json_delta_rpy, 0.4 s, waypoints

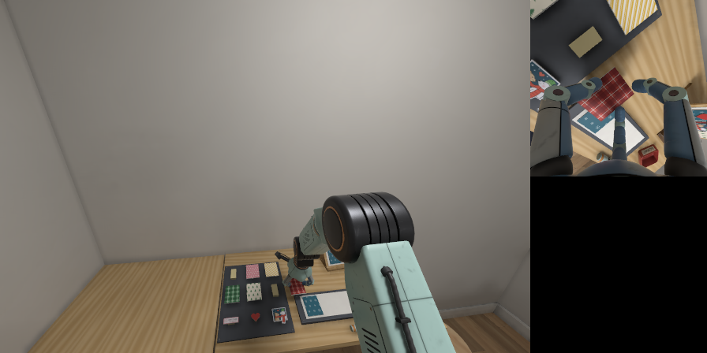R 546 -159 78, 34 -11 -94, 16 -97 17, 51, tips 0 -36 147, 26 15 145, -29 20 147. Base. Camera 58 175 739, 87 -35 -34, -37 -93 0

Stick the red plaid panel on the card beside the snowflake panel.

{"arm": {"position": {"x": -62.5, "y": -69.7, "z": -13.3}, "rotation": {"roll": 0.0, "pitch": 0.0, "yaw": -0.5}, "grip": 0.26, "thumb": {"thumb_x": 0.0, "thumb_y": 4.4, "thumb_z": -1.0}, "index": {"index_x": 0.2, "index_y": 0.0, "index_z": -0.1}, "middle": {"middle_x": 3.9, "middle_y": -4.5, "middle_z": -1.5}}, "base": {"forward": -0.2, "left": -0.1, "turn_left": 0.0}}
